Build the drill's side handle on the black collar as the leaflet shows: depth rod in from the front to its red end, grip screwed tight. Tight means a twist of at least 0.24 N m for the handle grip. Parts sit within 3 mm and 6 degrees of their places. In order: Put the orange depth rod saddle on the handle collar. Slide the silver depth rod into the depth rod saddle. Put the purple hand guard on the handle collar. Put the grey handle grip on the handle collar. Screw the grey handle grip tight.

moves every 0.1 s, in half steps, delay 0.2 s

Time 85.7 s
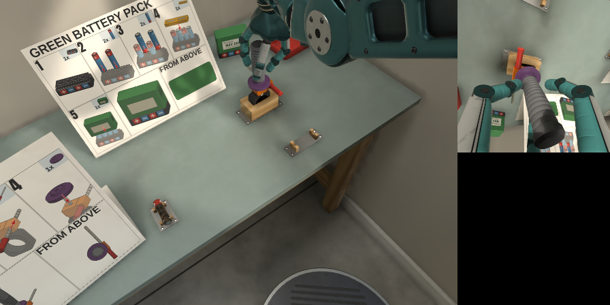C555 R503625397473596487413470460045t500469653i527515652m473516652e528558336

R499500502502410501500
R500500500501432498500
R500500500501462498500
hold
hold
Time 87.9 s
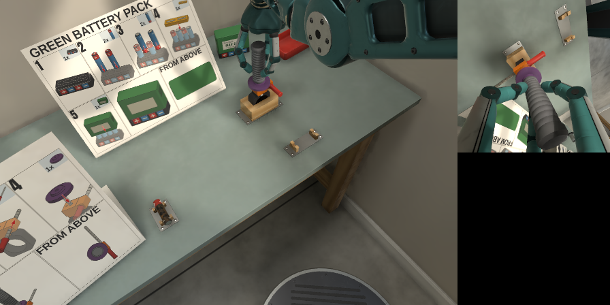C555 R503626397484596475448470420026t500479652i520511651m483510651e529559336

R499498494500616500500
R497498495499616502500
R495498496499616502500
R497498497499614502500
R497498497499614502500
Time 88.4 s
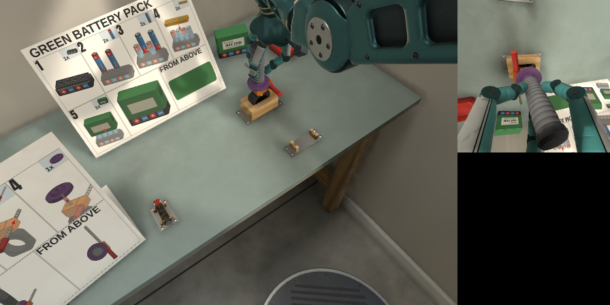C555 R503626396471596503405471506025t500480651i520511651m483510651e529560335

R497498500499616502500
R496498502499616502500
R496498502500616503500
R497498503502614501500
R499498502502616501500i467482477m531483478
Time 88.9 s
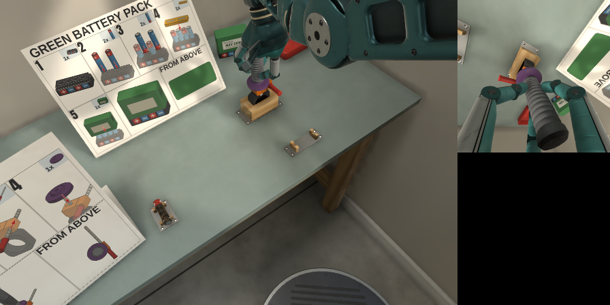C555 R503626396485596525450471581025t500480651i520511651m483510651e528558336

R499498502502616501500i467482477m531483478
R500498503502616501500i467482477m531484478
R499498504502616501500i467482477m531484478
R499500504502614501500i467482477m532484478
R500500503502606501500i467482477m532484478
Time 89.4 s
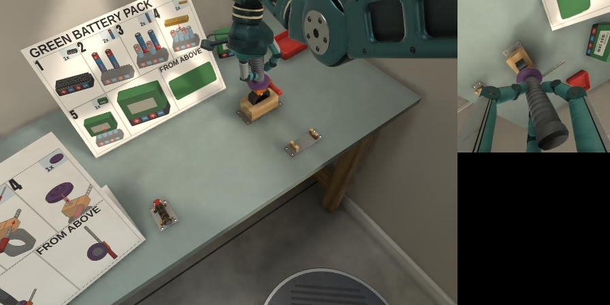C555 R502626396517596524555470578025t500480651i520511651m483510651e528558336

R500500503502596501500i467482477m532484478
R502500501503584500500i467482477m532484478
R502498501501572498500i467482477m532484478
R502498501500562500500i467482477m532484478
R502498501502554501500i467482477m532484478
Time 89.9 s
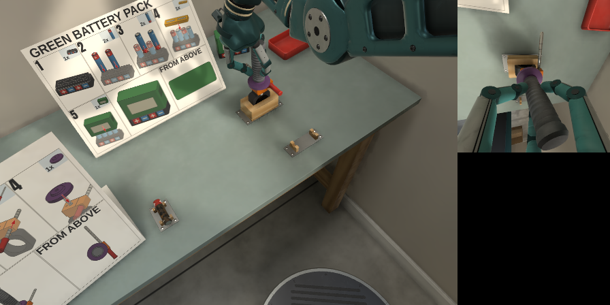C555 R502626397529596501596471502025t500480651i520511651m482510651e528558336

R502500501501546498500i467482477m532484478
R500500500501536498500i467482477m532484478
R500500500501520498500i467483477m532485478
Ri467483477m532485478
Ri467483477m532485478
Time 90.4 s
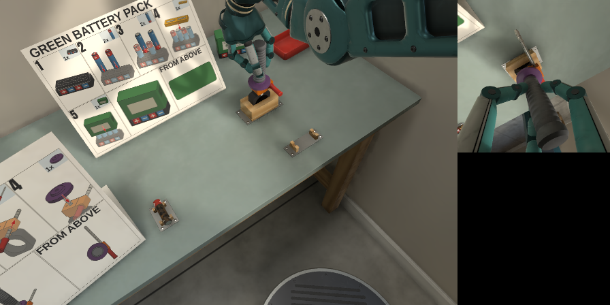C555 R502626397526596488586471459025t500480651i520511651m482510651e528558336

R500498500500502500500i466483477m532485478
Ri466483477m532485478
Ri466483477m532485478
Ri466483477m532485478
Ri466483477m533485478
Ri466483477m533486478
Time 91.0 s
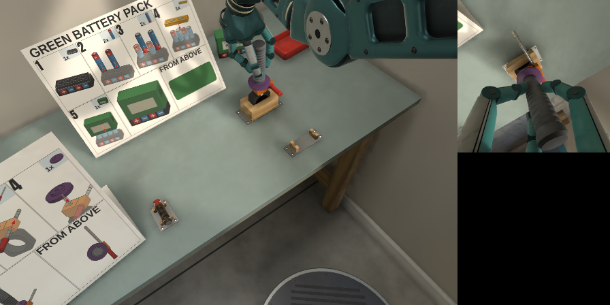C555 R502626397526596487585471457025t500480651i520511651m482510651e528558336

Ri466483477m533486478
Ri466483477m533486478
Ri466483476m533486478
Ri466483476m533486478
Ri466483476m533486478
Ri466483476m533486478
Ri466483476m533486478
R503498500501508498500i466483476m533486478
R502498501501518498500i466483476m533486478
R502498501498530499500i466483476m533486478
R502498501498538499500i466483476m533486478
R502498501500540500500i465483476m533487478
R503498500501538498500i465483476m533487478
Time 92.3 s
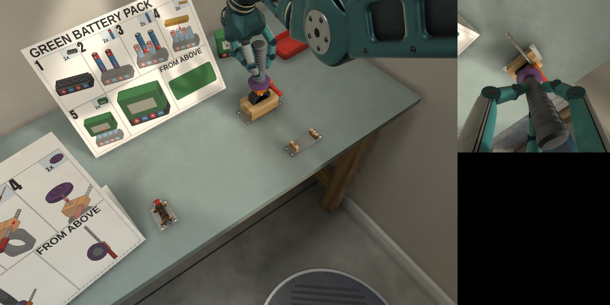C555 R502626397524596483578471444025t500480651i520511651m482510651e528558336

R503498500501532498500t500526486i465483476m533487478
R503498500501528498500i465483476m533487478
R503498500500526500500i465484476m533487478
R501498498500522500500i465484476m533487478
R501498498500514497500i465484476m533487478
